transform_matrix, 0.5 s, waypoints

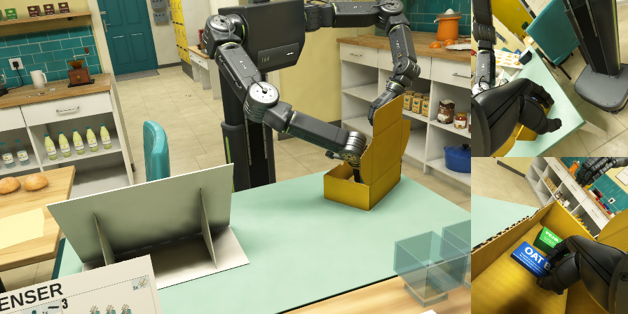R 492 -1 21, -2 2 -100, -20 98 2, 31, tips 13 16 104, 17 60 106, 3 59 106, -11 59 103, -23 55 92. L 386 230 147, 0 1 -100, 33 94 1, 28, tips 13 -19 104, 17 -59 105, 4 -60 105, -10 -60 102, -23 -62 91. Base. Camera 1196 -939 636, -77 51 -39, 58 80 -11
right matrix: -0.979 -0.202 -0.016 0.492 -0.202 0.979 0.016 -0.001 0.012 0.019 -1.000 0.021; gripper: 0.031; thumb: 0.013 0.016 0.104; index: 0.017 0.060 0.106; middle: 0.003 0.059 0.106; ring: -0.011 0.059 0.103; little: -0.023 0.055 0.092
left matrix: -0.943 0.332 0.002 0.386 0.332 0.943 0.014 0.230 0.003 0.014 -1.000 0.147; gripper: 0.028; thumb: 0.013 -0.019 0.104; index: 0.017 -0.059 0.105; middle: 0.004 -0.060 0.105; ring: -0.010 -0.060 0.102; little: -0.023 -0.062 0.091
base: 0.000 0.000 0.000

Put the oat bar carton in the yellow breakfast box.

right matrix: -0.980 -0.201 -0.014 0.491 -0.201 0.980 0.016 0.007 0.010 0.018 -1.000 0.018; gripper: 0.016; thumb: 0.014 0.039 0.098; index: 0.017 0.047 0.102; middle: 0.003 0.052 0.103; ring: -0.011 0.056 0.101; little: -0.023 0.054 0.092
left thumb: 0.012 -0.019 0.104; little: -0.024 -0.061 0.092
